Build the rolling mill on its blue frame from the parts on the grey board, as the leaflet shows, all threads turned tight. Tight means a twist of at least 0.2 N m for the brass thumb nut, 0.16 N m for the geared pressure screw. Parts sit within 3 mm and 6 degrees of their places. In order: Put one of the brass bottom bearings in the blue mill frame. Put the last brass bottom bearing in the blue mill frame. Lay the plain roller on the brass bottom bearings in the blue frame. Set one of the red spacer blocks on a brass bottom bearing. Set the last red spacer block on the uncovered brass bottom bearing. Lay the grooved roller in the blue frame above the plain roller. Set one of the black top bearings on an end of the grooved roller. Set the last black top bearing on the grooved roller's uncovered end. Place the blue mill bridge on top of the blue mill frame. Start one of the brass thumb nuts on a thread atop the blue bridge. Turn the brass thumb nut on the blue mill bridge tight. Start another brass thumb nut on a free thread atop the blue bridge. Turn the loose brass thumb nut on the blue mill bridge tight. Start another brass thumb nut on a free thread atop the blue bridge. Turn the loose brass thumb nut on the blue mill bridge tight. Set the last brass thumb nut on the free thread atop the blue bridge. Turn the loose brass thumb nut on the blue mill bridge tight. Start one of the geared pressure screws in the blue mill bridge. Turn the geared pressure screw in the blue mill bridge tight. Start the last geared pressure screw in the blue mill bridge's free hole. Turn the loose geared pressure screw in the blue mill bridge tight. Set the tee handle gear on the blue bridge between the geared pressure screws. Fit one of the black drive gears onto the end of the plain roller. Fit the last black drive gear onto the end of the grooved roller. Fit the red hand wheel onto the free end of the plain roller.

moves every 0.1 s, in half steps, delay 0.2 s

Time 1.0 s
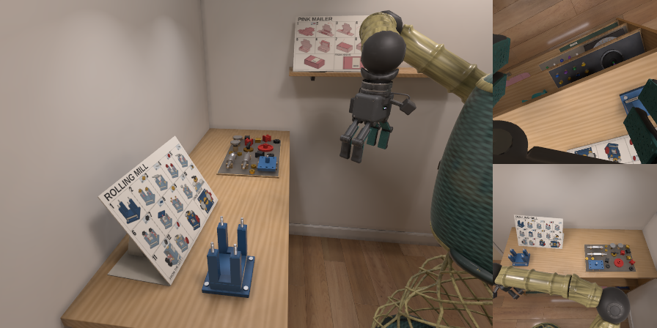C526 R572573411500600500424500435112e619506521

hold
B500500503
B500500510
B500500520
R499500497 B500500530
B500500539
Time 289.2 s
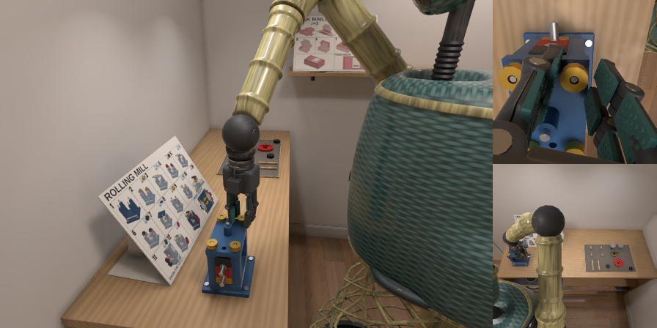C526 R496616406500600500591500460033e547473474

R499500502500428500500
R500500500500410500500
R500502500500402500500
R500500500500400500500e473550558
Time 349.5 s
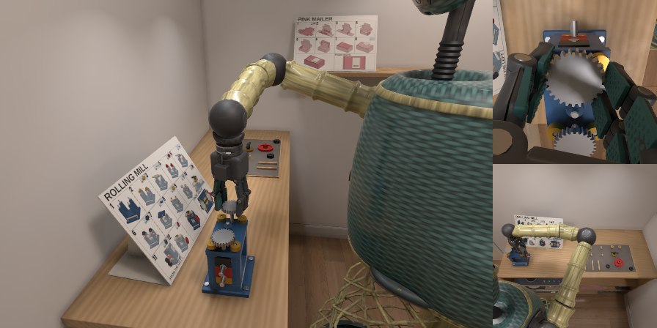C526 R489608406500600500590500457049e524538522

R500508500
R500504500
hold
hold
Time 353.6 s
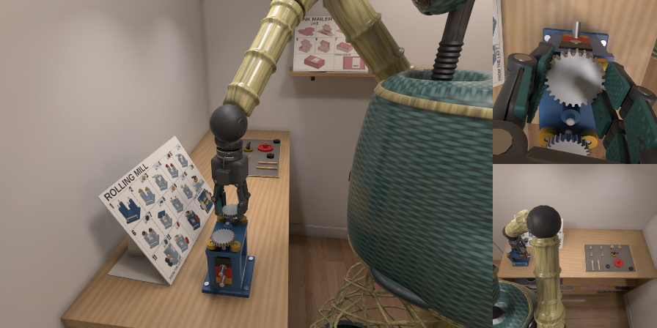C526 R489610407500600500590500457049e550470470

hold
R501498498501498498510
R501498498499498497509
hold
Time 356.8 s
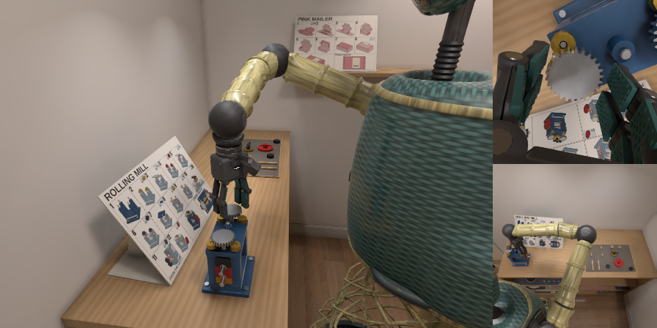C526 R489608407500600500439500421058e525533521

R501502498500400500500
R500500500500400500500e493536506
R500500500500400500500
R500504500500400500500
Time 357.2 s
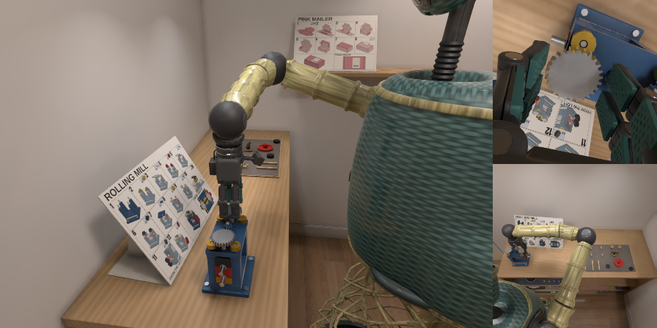C526 R489608407500600500511500401058e523540522

R500508500500400500500
R500508500500412500500
R500510500500430500500
R501508498502456501500
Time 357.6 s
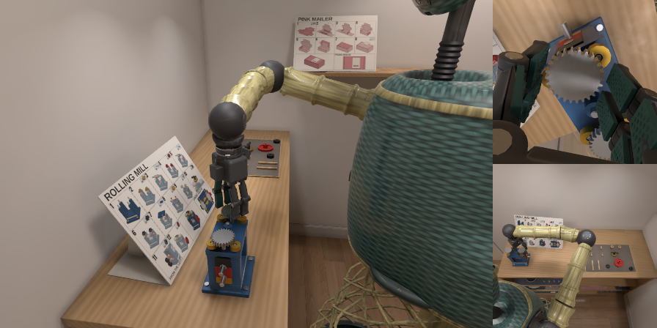C526 R489609407501600500576499435058e522546523

R501504498502482501480
hold
hold
hold
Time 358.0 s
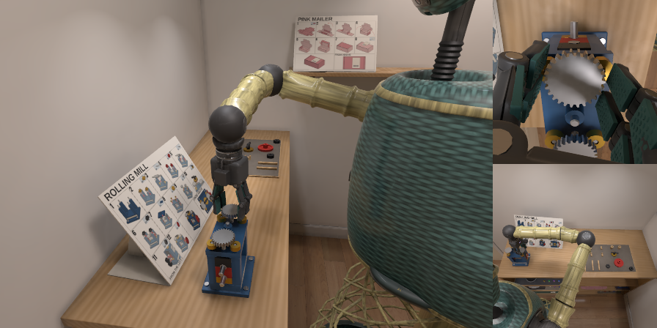C526 R489610406500600500591500458055e522547522

hold
R502498501500514500500e500508504
R502498501500536500500
R502498501500562500500
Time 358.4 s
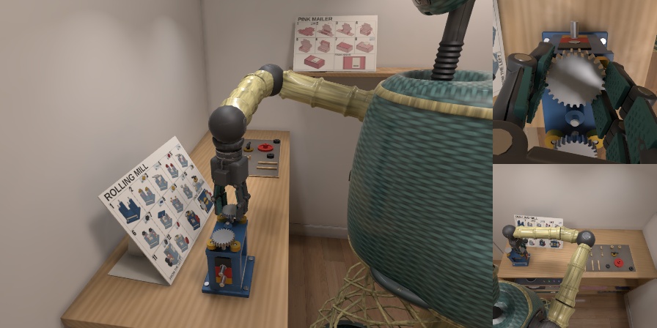C526 R489610406500600500590500457049e522548522

R502498501500588500500
R502498501500602500500
R502498501500604500500
R503498499500604500500
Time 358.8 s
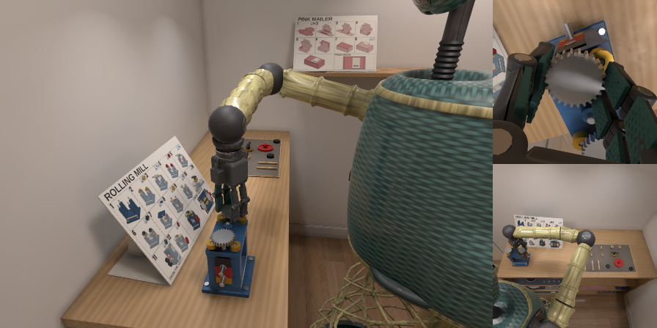C526 R489610407500600500556500417049e522544522

R503498499500606500500e505474498
R503498499500606500500
R503498499500604500500
R503498499500604500500
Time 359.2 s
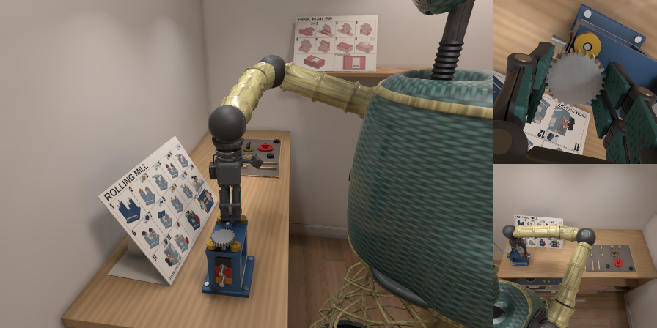C526 R489610407501600500470500405049e524538521

R503498499500606500500
R501498498500606500500
R501498498500604500500e507468490
R501498498500604500500
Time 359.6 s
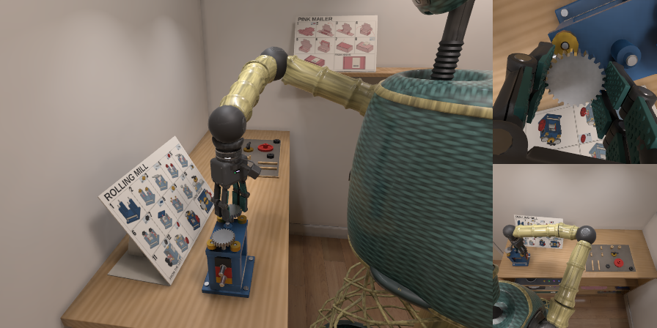C526 R489610407501600500411501455049e525530520

R501498498500604500500
R502498496500604500500
R501498498500604500500
R499498497500604500500
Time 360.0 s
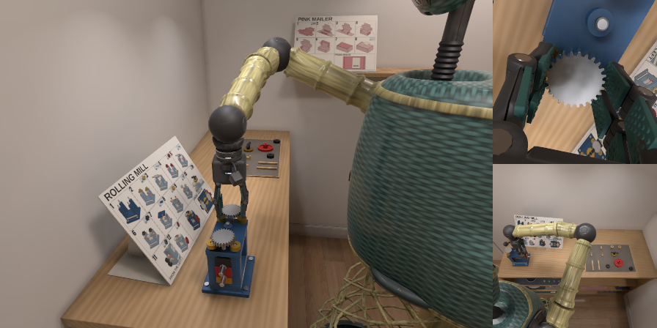C526 R489610407500600500405501532049e527521517

R499498497500604500500
R499498497500604500500
R499498497500604500500
R499498497500604500500
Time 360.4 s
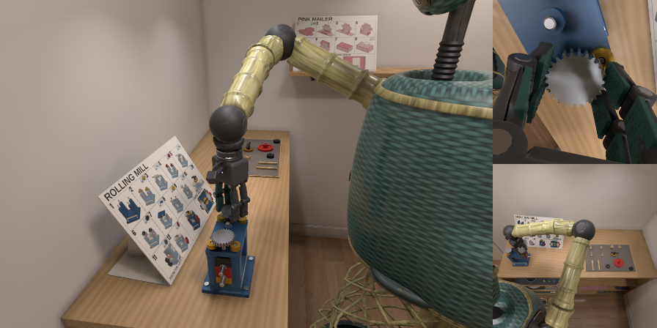C526 R489610407500600500448500585049e530511512

R499498497500604500500
R499498497500604500500
R499498497500604500500
R499498497500604500500
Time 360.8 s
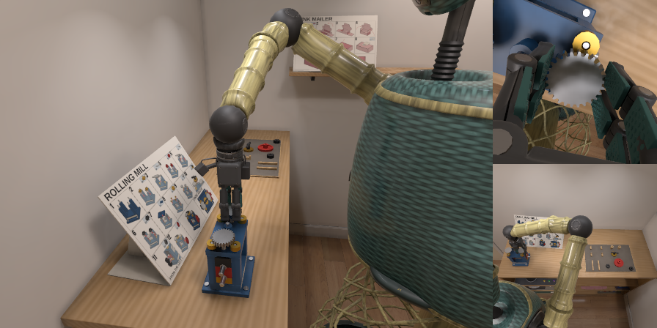C526 R489611407500600500525500597049e534499505

R499498497500604500500
R501498498500602500500
R501498498500602500500
R501496498500604500500
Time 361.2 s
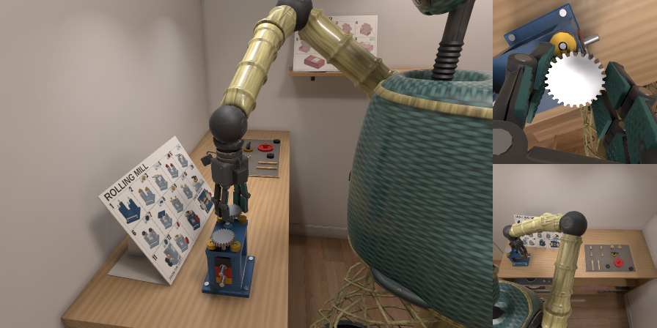C526 R489611407500600500586500550049e539487495

R501496498503604499500
R501496498503590499500
R501496498501568498500
R501496498501542498500e519474456
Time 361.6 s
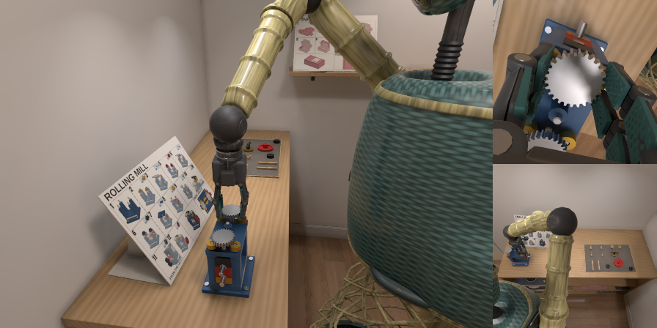C526 R489611407500600500597500475049e545476481

hold
hold
R501496498500500500510
R501496498500500500509
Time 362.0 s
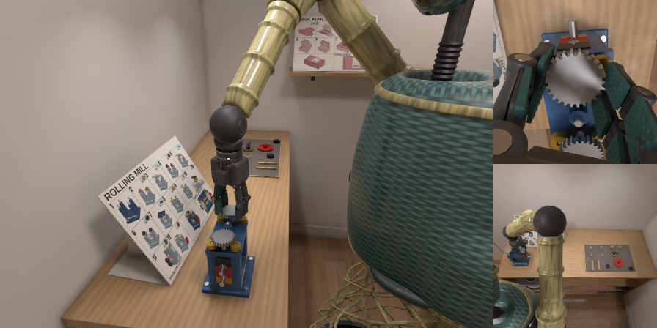C526 R489611407500600500587500451049e548473475

hold
hold
hold
R500498500500484500500
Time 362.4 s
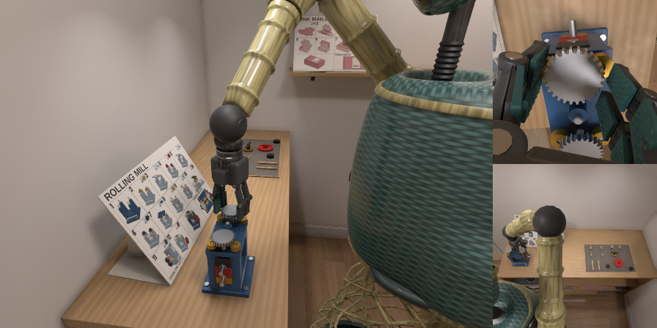C526 R489610406500600500587500451058e548472475

R502492501500462500500
R502490501500434500500
R500490500500408500500
R499494502500392500500
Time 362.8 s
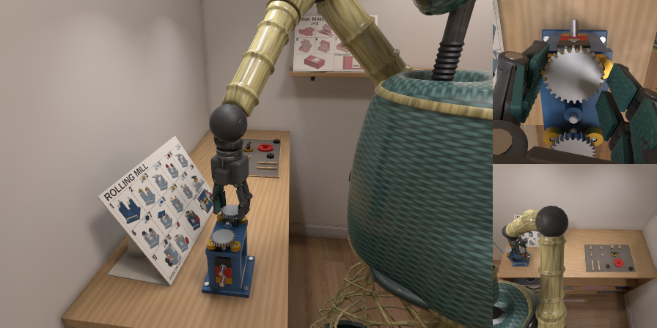C526 R489609406500600500597500477058e546476482

R499498502500390500500
R500500500500390500500
R501502498500388500500
R501502498500388500500
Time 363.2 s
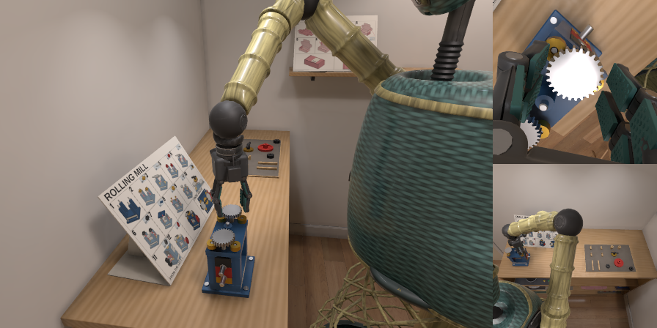C526 R489608407500600500582500557058e539489498

R500500500500390500500
R500500500500392500500
R500502500500394500500
R500502500500394500500
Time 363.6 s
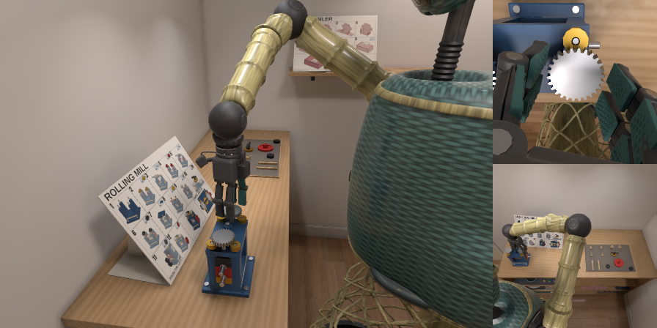C526 R489608407501600500522500598058e533503509

R500500500500394500500
R500500500500394500500
R501500498500394500500
R501500498500394500500
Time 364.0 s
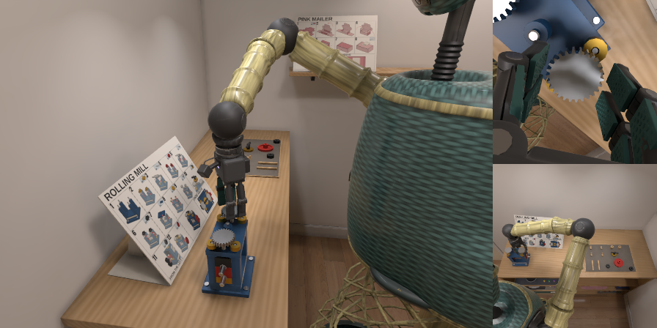C526 R489608407501600500444501583058e529515515

R500502500500396500500
R500500500500396500500
R502500501500396500500
R501500498499398502500
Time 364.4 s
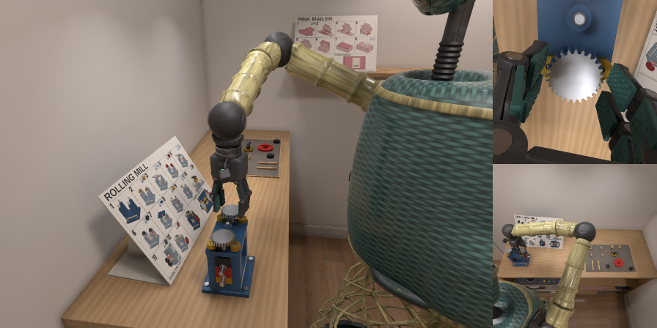C526 R489608407501600500400501507058e527524518

R500502500500400500500
R500500500500400500500
R500500500500398500500
R500500500500398500500
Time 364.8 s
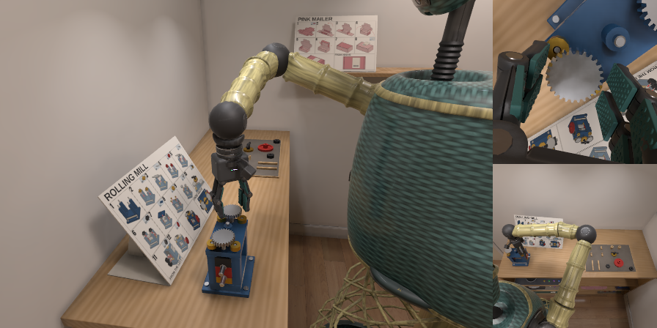C526 R489608407501600500418500443058e525532521

R501500498500400500500
R501500498500400500500
R500500500500398500500
R500500500500398500500e494532504
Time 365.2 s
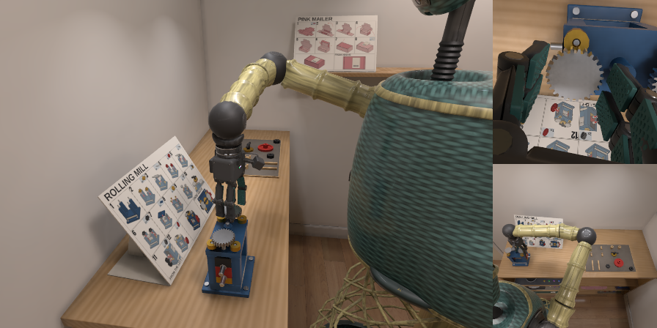C526 R489608407501600500481500402058e523539522

R500502500502400501500
R500506500500400500500
R501508498500402500500
R500510500499418502500
